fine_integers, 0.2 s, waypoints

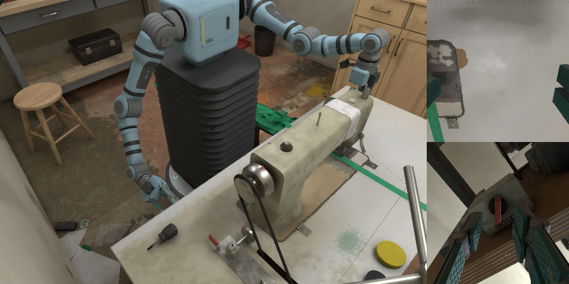R 377 -450 685, 100 0 -1, 0 81 58, 35. L 551 232 871, 0 0 -100, 0 100 0, 120. Camera 894 -698 1509, -56 46 -68, 65 76 -3
37663,-45049,68458,4885,15228,4866,3518,55150,23198,87139,-9,-31408,0,12000

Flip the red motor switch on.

33550,-45046,68515,4810,15194,4832,8714,55227,23176,87147,-6,-31415,-7,12000
